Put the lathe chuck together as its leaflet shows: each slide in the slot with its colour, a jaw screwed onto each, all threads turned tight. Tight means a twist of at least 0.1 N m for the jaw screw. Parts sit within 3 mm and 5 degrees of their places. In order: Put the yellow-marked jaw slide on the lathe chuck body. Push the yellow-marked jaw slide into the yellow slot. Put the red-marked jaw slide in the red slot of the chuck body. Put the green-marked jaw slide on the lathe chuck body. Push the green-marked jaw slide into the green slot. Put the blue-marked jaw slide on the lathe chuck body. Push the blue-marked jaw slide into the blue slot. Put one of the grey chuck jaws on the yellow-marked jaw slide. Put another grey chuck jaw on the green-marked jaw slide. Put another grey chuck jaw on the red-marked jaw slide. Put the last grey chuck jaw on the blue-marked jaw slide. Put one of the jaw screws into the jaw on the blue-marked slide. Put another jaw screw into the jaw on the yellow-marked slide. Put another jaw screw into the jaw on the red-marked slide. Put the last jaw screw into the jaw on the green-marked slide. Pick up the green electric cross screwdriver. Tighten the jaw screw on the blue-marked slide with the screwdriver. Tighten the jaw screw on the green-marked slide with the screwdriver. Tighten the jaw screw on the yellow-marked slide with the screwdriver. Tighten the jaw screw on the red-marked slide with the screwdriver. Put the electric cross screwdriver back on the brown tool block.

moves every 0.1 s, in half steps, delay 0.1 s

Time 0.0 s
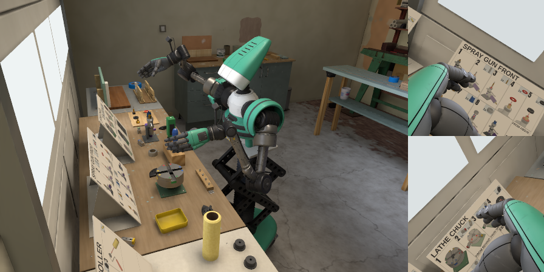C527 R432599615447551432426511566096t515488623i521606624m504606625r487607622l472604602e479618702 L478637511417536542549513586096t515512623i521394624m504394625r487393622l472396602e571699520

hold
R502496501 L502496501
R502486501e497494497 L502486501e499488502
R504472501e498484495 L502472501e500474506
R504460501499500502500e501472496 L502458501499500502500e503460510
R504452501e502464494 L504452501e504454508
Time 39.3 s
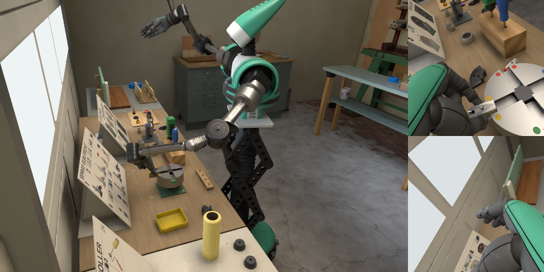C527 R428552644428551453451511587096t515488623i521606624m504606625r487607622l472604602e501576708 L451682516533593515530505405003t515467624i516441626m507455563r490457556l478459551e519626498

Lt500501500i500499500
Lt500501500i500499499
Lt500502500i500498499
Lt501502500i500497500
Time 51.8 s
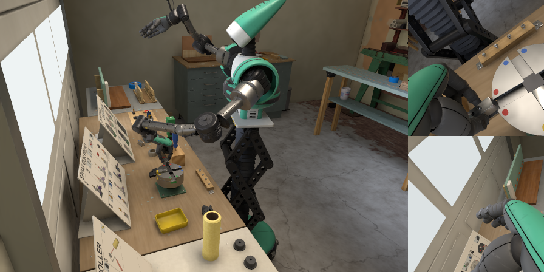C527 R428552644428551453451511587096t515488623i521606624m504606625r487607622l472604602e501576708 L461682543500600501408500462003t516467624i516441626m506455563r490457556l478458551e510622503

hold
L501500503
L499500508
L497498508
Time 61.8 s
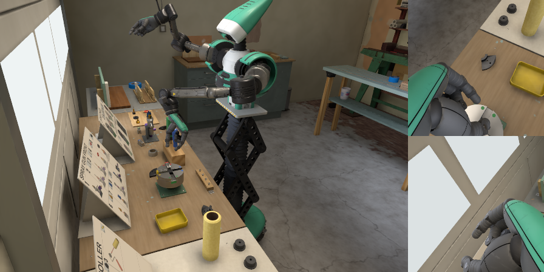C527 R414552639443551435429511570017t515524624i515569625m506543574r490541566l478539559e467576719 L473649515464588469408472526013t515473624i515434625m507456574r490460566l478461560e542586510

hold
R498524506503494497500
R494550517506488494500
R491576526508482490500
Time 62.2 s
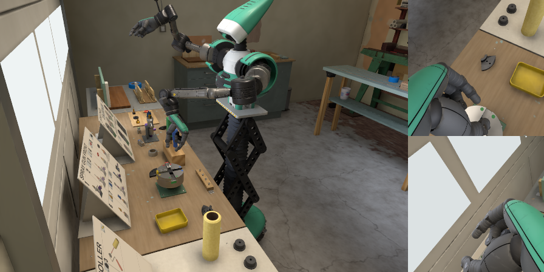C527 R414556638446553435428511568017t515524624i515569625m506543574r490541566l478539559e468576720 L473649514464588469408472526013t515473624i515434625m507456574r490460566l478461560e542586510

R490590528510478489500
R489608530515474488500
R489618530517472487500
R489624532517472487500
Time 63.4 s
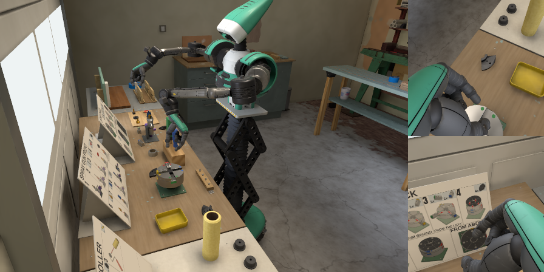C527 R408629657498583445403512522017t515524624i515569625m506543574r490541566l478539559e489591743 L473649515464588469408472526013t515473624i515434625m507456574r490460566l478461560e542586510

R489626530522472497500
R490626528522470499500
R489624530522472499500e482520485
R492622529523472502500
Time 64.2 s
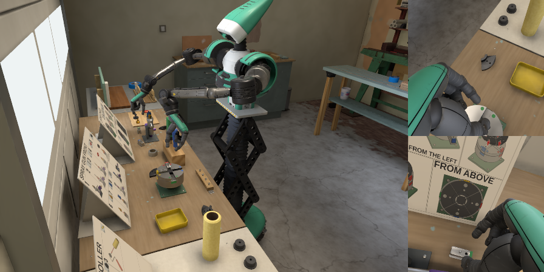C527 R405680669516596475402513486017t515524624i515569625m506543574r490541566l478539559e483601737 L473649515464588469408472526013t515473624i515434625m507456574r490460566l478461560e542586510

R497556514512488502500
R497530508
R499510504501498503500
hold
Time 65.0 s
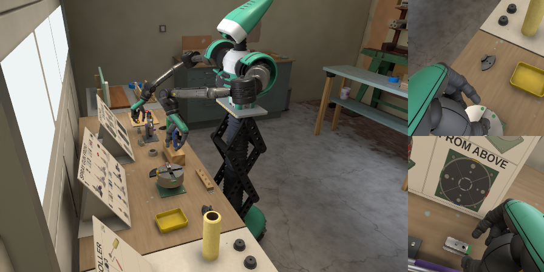C527 R403691671516597482403512478017t515524624i515569625m506543574r490541566l478539559e480605734 L473649515464588469408472526013t515473624i515434625m507456574r490460566l478461560e542586510

R492540487500494500500
R496540488500496500500
R501540492
R504532495
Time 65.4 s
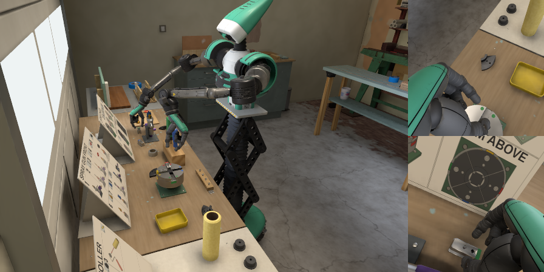C527 R402700669518597483404513474017t515524624i515569625m506543574r490541566l478539559e477610729 L473649515464588469408472526013t515473624i515434625m507456574r490460566l478461560e542586510

R506526496
R503514499
hold
hold
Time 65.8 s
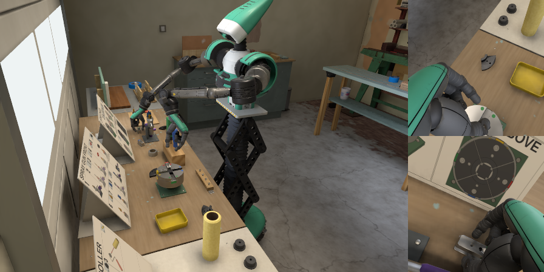C527 R403705668517597483404513474017t515524624i515569625m506543574r490541566l478539559e477613727 L473649515464588469408472526013t515473624i515434625m507456574r490460566l478461560e542586510

R501500498500498500500
hold
hold
R499498502t500502500i500497500
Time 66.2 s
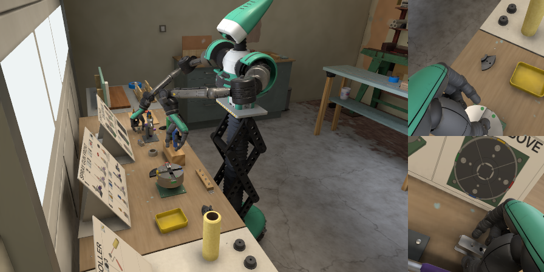C527 R403705668518597483405513473017t515524624i515569625m506543574r490541566l478539559e477613727 L473649515464588469408472526013t515473624i515434625m507456574r490460566l478461560e542586510

R499498502499502502500t500504500i500495500
Rt500504500i500495500
Rt500504500i500494500
Rt500503500i501495500
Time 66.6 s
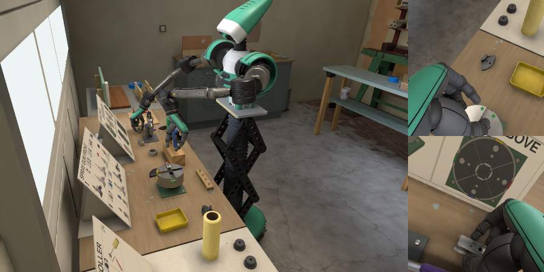C527 R402705668517597483404512474011t515528624i515564626m506543574r490541566l478539559e477613727 L473649515464588469408472526013t515473624i515434625m507456574r490460566l478461560e542586510

Rt500503500i501494500
Rt500503500i501494500
Rt500504500i500499499
Rt500502499i500495498
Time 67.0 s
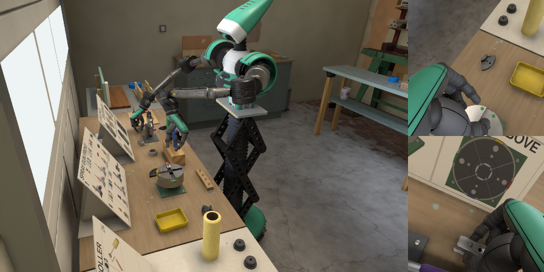C527 R402704668517597483404512474006t515531624i516559626m506543574r490541566l478539559e477613727 L473649515464588469408472526013t515473624i515434625m507456574r490460566l478461560e542586510

Rt500508497i501490496m500500498r500500498l501500498
Rt501514496i502484495m500500497r500500497
Rt502515495i503484494m500500497r500500497l501501497
Ri503485495m500500497r500500497
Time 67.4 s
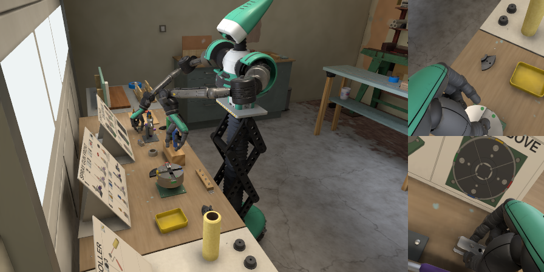C527 R402705668517597483404512474004t515531624i516557625m506544572r490540564l479539558e477613727 L473649515464588469408472526013t515473624i515434625m507456574r490460566l478461560e542586510

R500498500m500500497r500500497l501500498
Rt501515496m500500497r500500497l500500498
Rm500500497r500500497l500500498
R500488500
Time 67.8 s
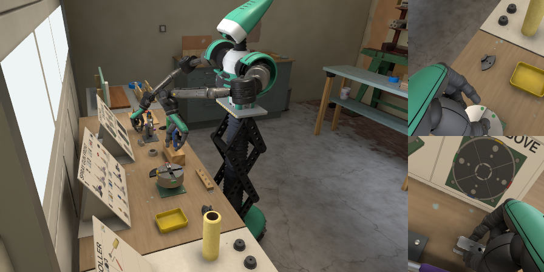C527 R402704668517597483404512474004t515532624i517558626m506544568r490540560l479540555e477613727 L473649515464588469408472526013t515473624i515434625m507456574r490460566l478461560e542586510

R500466500m500500497r500501497l500501498
R498442499
R498422499m500500497l500501498
R501410498t502514496m500501498r500501499
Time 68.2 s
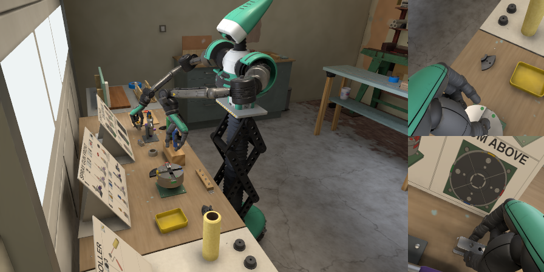C527 R402697668516597483404512474004t515532624i517558626m506544565r490541557l478541552e478610729 L473649515464588469408472526013t515473624i515434625m507456574r490460566l478461560e542586510

R501404498
R501410498
R500424500t503514495r499501499l500501499
R501446498
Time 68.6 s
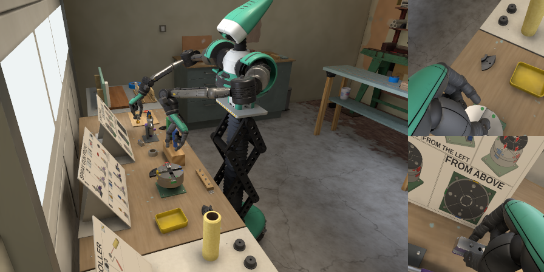C527 R402678668516597483404511474004t515532624i517558626m506545563r490542557l478541551e480603734 L473649515464588469408472526013t515473624i515434625m507456574r490460566l478461560e542586510

R500474500
hold
hold
hold
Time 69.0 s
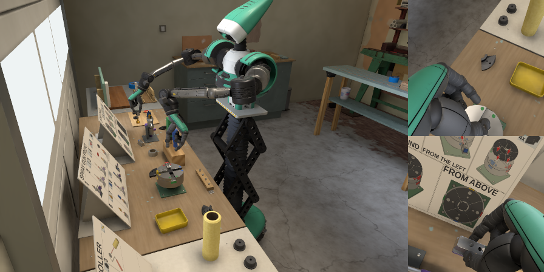C527 R402673668516597483404512474004t516532624i517558626m506545563r490543556l478542551e481601736 L473649515464588469408472526013t515473624i515434625m507456574r490460566l478461560e542586510

B500503504
B501511515
B502523531
B502536546
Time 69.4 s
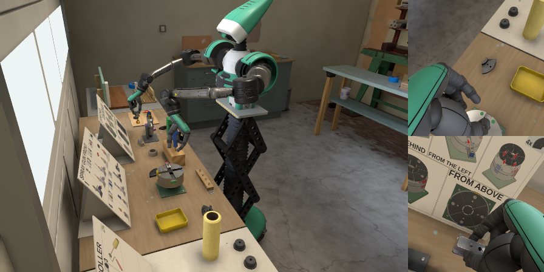C527 R402674662517597483405512471004t516532624i517558626m506545563r490543556l478542551e480601733 L477649511465588467407472524013t515473624i515434625m507456574r490460566l478461560e544586508

B501546559
B501552568
B501554572
B501554570
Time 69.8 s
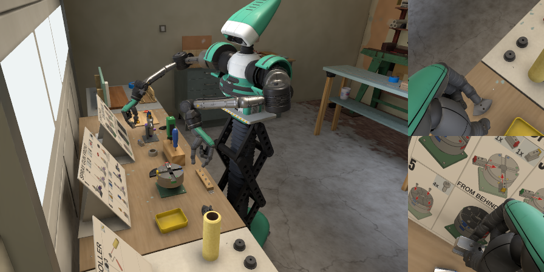C527 R406673616520597487412512455004t516532624i517558626m506545563r490543556l478542551e471601703 L506650480472588463404472507013t515473624i515434625m507456574r490460566l478461560e570586492

B501550565
B502542556
B502532544
Rt503514496 B501521527
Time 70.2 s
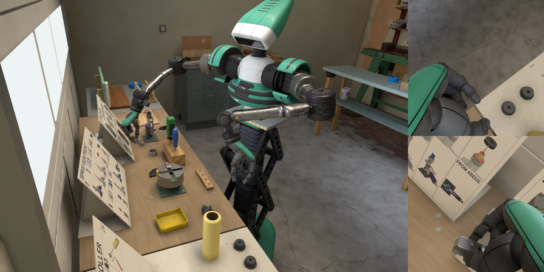C527 R418673572521597491421512440004t516532624i517558626m506545563r490543556l478542551e466601668 L541650456478588458405472490013t515473624i515434625m507456574r490460566l478461560e603586479

B501510513
B504508513
B509516526
B515528542
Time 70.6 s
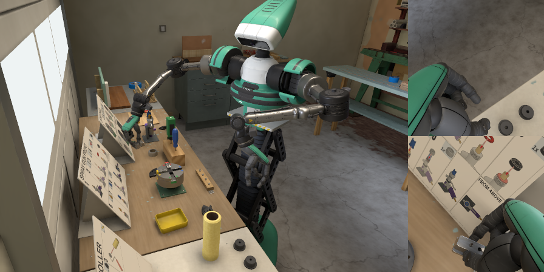C527 R422673561522597491424511436004t516532624i517558626m506545563r490543556l478542551e465601656 L550649452481588457405472485013t515473624i515434625m507456574r490460566l478461560e614586476

B519537555
B521544565
B522548571
B523548572
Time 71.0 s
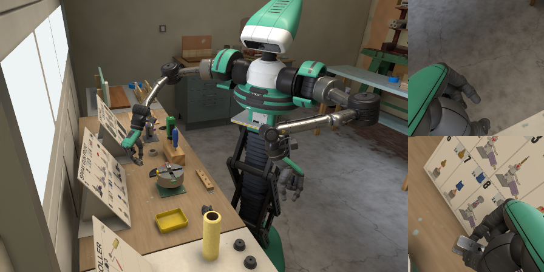C527 R435674518524597496436512424004t517532624i517558626m506545563r490543556l478542551e462601624 L580650431488588455409472469013t515473624i515434625m507456574r490460566l478461560e636586468

B522545569
B519540562
B516533550
B512523535
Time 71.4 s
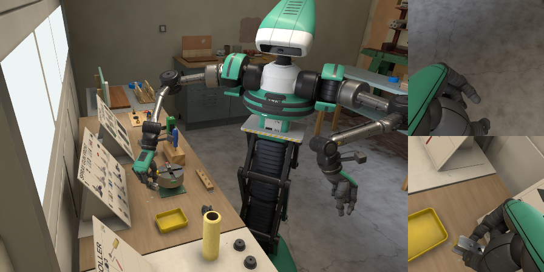C527 R459673475524597500451512413004t517532624i517558626m506545563r490543556l478542551e465601583 L617650418497588453416472453013t515473624i515434625m507456574r490460566l478461560e666586464

B507512519
hold
hold
hold
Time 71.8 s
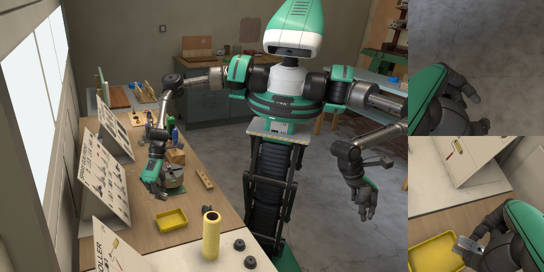C527 R466673465523597501456512411004t517532624i517558626m506545563r490543556l478542551e468601569 L628650415499588453419472449013t515473624i515434625m507456574r490460566l478461560e677586464

hold
hold
hold
hold
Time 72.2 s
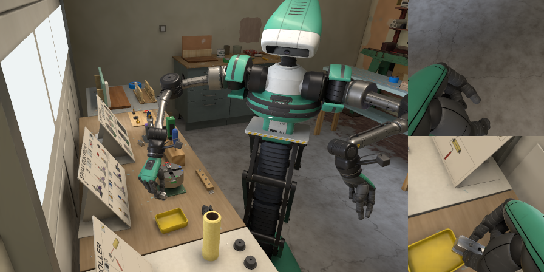C527 R466673465524597501456512411004t517532624i517558626m506545563r490543556l478542551e468601569 L627649415499588453419472449013t515473624i515434625m507456574r490460566l478461560e676586464

hold
R499500508500512500500
R502500511500528500500
R506502513500540500500
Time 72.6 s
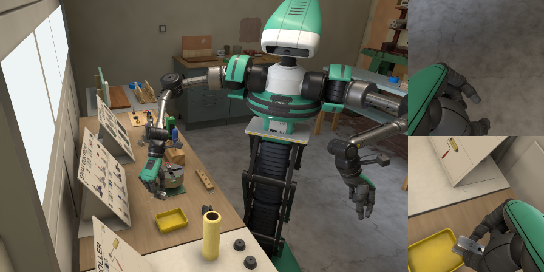C527 R466674466524597500451512414004t517532624i517558626m506545563r490543556l478542551e468601569 L627649416499588453419472449013t515473624i515434625m507456574r490460566l478461560e676586464

R507502515500550500500
R508502520500558500500
R507504522500562500500
R507504523500566500500
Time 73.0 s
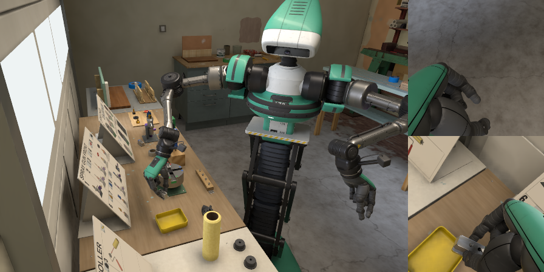C527 R467674469522597491423512438004t517532624i517558626m506545563r490543556l478542551e468601572 L627649415499588453419472449013t515473624i515434625m507456574r490460566l478461560e676586464

R507504522500566500500
R510504520500566500500
R510506520500566500500
R510506520502566501500
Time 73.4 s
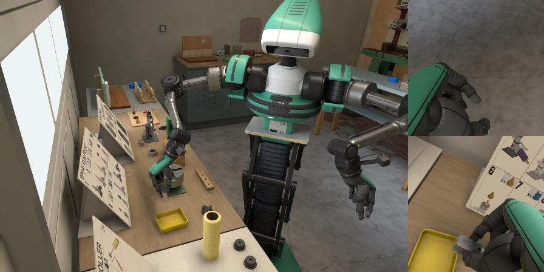C527 R468675474516597481403512480004t517532624i517558626m506545563r490543556l478542551e469603570 L627649415499588453419472449013t515473624i515434625m507456574r490460566l478461560e676586464

R509506522503566499500
R511504523501568498500
R511504523501568498500
R510504520502566501500
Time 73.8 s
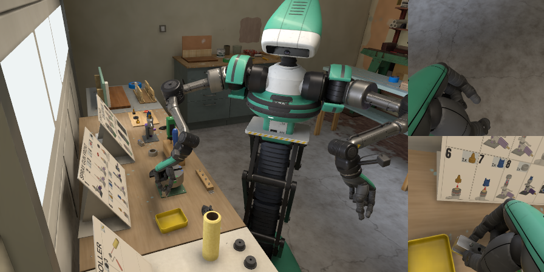C527 R470676478506597476405513527004t517532624i517558626m506545563r490543556l478542551e470607564 L627649415499588453419472449013t515473624i515434625m507456574r490460566l478461560e676586464

R511506518503566499500
R512506519503566499500e511516463
R510506520501566498500
R508504520500566500500
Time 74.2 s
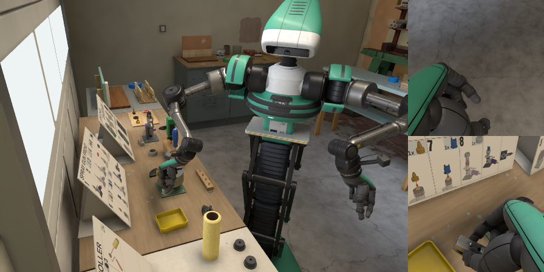C527 R471678482495597476427512568004t517532624i517558626m506545563r490543556l478542551e472611557 L627649415499588453419472449013t515473624i515434625m507456574r490460566l478461560e676586464

R510504520500566500500
R510506520502566501500e510510476
R508506520501566498500e504494476
R509504518500566500500e500480477
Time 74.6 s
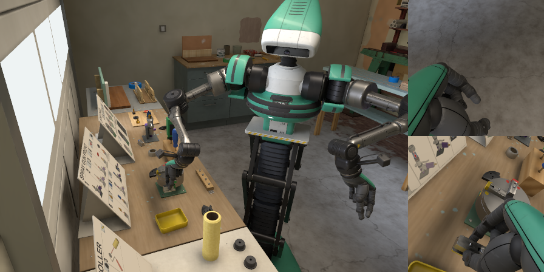C527 R472679486484597482467512593004t517532624i517558626m506545563r490543556l478542551e474615552 L627649415499588453419472449013t515473624i515434625m507456574r490460566l478461560e676586464

R509502518500566500500e496474480
R507502517500566500500e496480486
R506504519500566500500
R508504520500566500500
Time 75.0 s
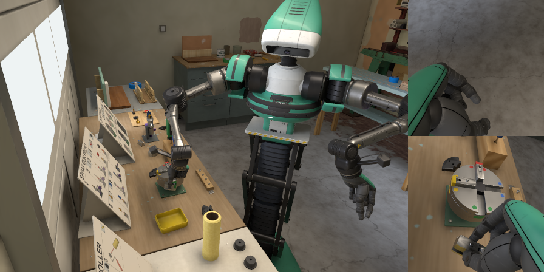C527 R474680490478597491513512598004t517532624i517558626m506545563r490543556l478542551e474610548 L627649415499588453419472449013t515473624i515434625m507456574r490460566l478461560e676586464

R506504519498566499500
R506504519498566499500
R507504517501566498500
R507504517500564500500
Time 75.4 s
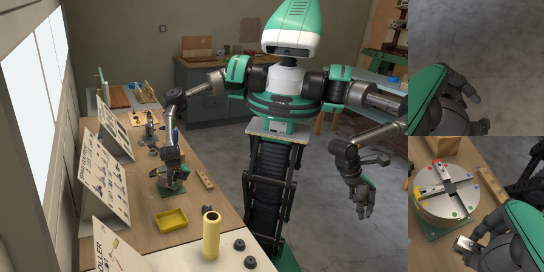C527 R475681495476597502557512581004t517532624i517558626m506545563r490543556l478542551e474612550 L627649415499588453419472449013t515473624i515434625m507456574r490460566l478461560e676586464

R504504518500562500500
R505504517498556499500
R504502514498550499500
R502500511500538500500
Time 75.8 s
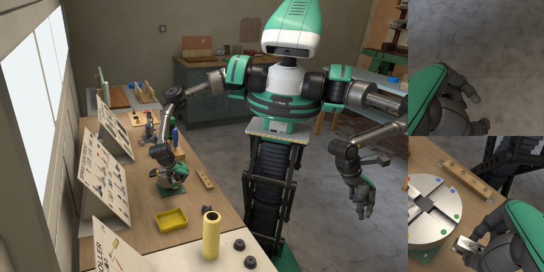C527 R476682498479597512586512550004t517532624i517558626m506545563r490543556l478542551e472612555 L627649415499588453419472449013t515473624i515434625m507456574r490460566l478461560e676586464

R501500509500528500500
hold
hold
R502498501500500500500
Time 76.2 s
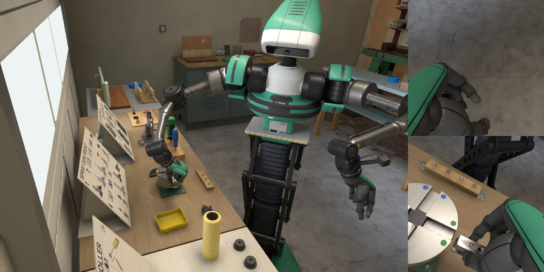C527 R476683500482597515593512535004t517532624i517558626m506545563r490543556l478542551e472612559 L627649415499588453419472449013t515473624i515434625m507456574r490460566l478461560e676586464

hold
R500498500
hold
R500498500499500497500
R502500501499500496500
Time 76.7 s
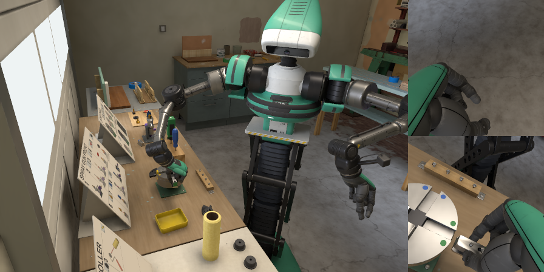C527 R476683500482597515593512535004t517532624i517558626m506545563r490543556l478542551e472612559 L627649415499588453419472449013t515473624i515434625m507456574r490460566l478461560e676586464

R503500503500500494500
R504498501498500493500
R502498501498500495500
R502498501499500496500
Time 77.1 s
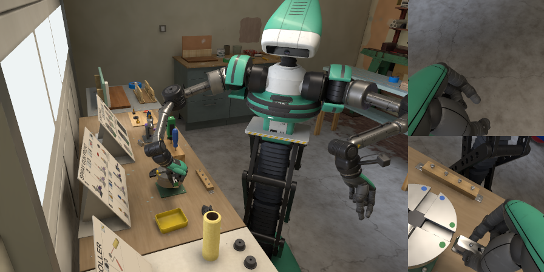C527 R477683500486598514594508534004t517532624i517558626m506545563r490543556l478542551e472612559 L627649415499588453419472449013t515473624i515434625m507456574r490460566l478461560e676586464

R503498503499500496500
R503498503498500493500
R501498504
R500498506499500496500
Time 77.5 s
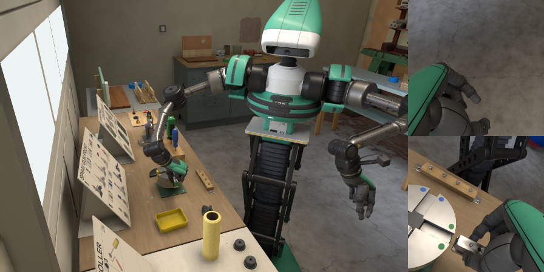C527 R478683500490599513594505535004t517532624i517558626m506545563r490543556l478542551e472612560 L627649415499588453419472449013t515473624i515434625m507456574r490460566l478461560e676586464

R499498508
R497498509
R496500511
R496500511
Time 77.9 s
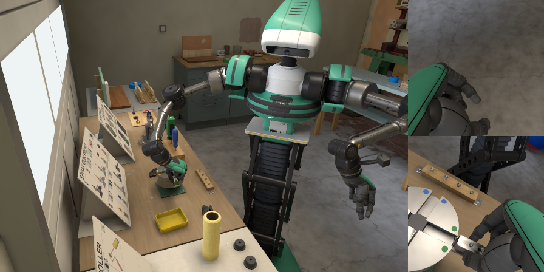C527 R477683502491599513594504535004t517532624i517558626m506545563r490543556l478542551e471611561 L627649415499588453419472449013t515473624i515434625m507456574r490460566l478461560e676586464

R496500511
R497498509
R497498509
R497498509
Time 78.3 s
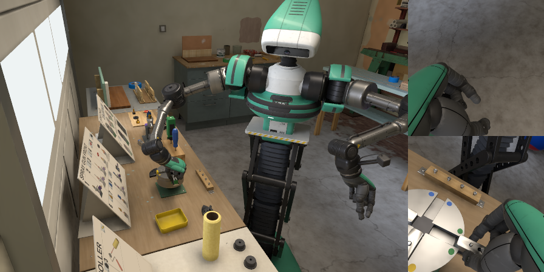C527 R476683504491599513594504535004t517532624i517558626m506545563r490543556l478542551e471611563 L627649415499588453419472449013t515473624i515434625m507456574r490460566l478461560e676586464

R497498508
hold
hold
hold
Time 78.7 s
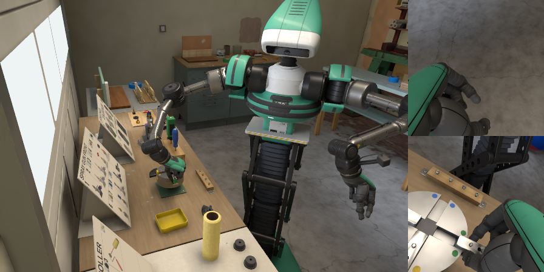C527 R476683505491599513594504535004t517532624i517558626m506545563r490543556l478542551e471610564 L627649415499588453419472449013t515473624i515434625m507456574r490460566l478461560e676586464

hold
hold
hold
R503498499
hold
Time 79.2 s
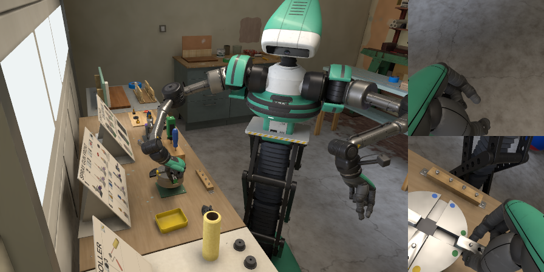C527 R476683505491599513594504535004t517532624i517558626m506545563r490543556l478542551e471610564 L627649415499588453419472449013t515473624i515434625m507456574r490460566l478461560e676586464

hold
hold
R500498500t500507498i500492497
Rt499500500i500499500
Rt500499500i500501500
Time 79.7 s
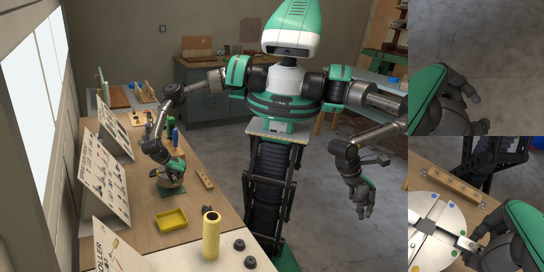C527 R476683505491599513594504535005t517532624i517558626m506545563r490543556l478542551e471610564 L627649415499588453419472449013t515473624i515434625m507456574r490460566l478461560e676586464

Rt501499500i501501500
Rt501498500i500502500
Rt500498500i500503500
Rt499496500i499507500m500500502r500500503l500498503
Rt499497500m500499507r500499504l500499503
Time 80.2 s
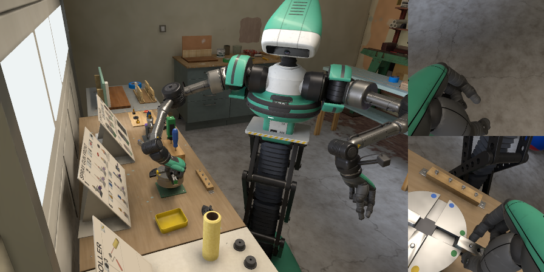C527 R476683505491599513594504535009t517529624i517561626m506545563r490543556l478542551e471610564 L627649415499588453419472449013t515473624i515434625m507456574r490460566l478461560e676586464

Rt499500500i499503499m500500505r500498507l501498506
Rt499501500i499500499m500500502l501500504
Rm500500502r500501503
Ri499500500r500500502l500500502
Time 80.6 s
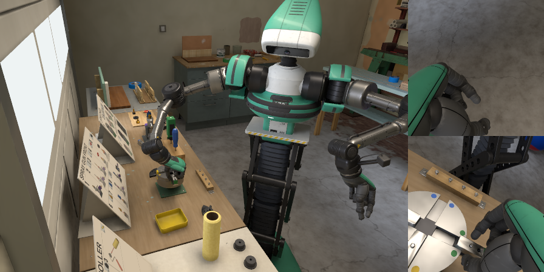C527 R476683505491599513594504535013t516527624i516566625m506544568r490541563l478540556e471610564 L627649415499588453419472449013t515473624i515434625m507456574r490460566l478461560e676586464

R503500492m500500502r500500502
R509500480m500500502
R509500467m500500502r500499501l501500501
R505498461m500500502
